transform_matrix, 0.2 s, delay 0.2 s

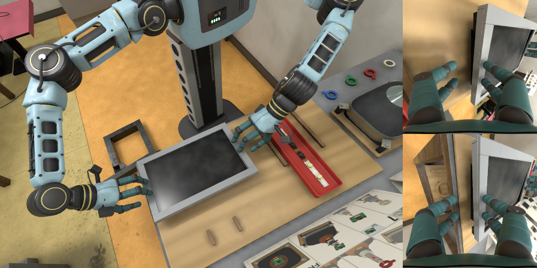R 370 -518 834, 11 64 -76, 13 75 65, 43, tips 19 -30 131, 19 29 131, -19 31 131, -19 -30 131. L 430 -181 834, -11 -63 -77, -14 -75 64, 44, tips 19 30 131, 19 -30 131, -19 -30 131, -19 30 131. Base. Camera 655 -426 1423, -49 23 -84, 57 82 -10
right matrix: -0.985 0.130 0.114 0.370 0.173 0.753 0.635 -0.518 -0.003 0.646 -0.764 0.834; gripper: 0.043; thumb: 0.019 -0.030 0.131; index: 0.019 0.029 0.131; middle: -0.019 0.031 0.131; ring: -0.019 -0.030 0.131
left matrix: 0.983 -0.142 -0.115 0.430 -0.183 -0.755 -0.630 -0.181 0.003 0.640 -0.768 0.834; gripper: 0.044; thumb: 0.019 0.030 0.131; index: 0.019 -0.030 0.131; middle: -0.019 -0.030 0.131; ring: -0.019 0.030 0.131
base: 0.000 0.000 0.000

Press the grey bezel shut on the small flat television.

right matrix: -0.985 0.131 0.113 0.377 0.174 0.754 0.634 -0.520 -0.002 0.644 -0.765 0.832; index: 0.019 0.030 0.131; middle: -0.019 0.030 0.131
left matrix: 0.983 -0.141 -0.115 0.437 -0.182 -0.756 -0.629 -0.182 0.002 0.639 -0.769 0.833; ring: -0.019 0.031 0.131
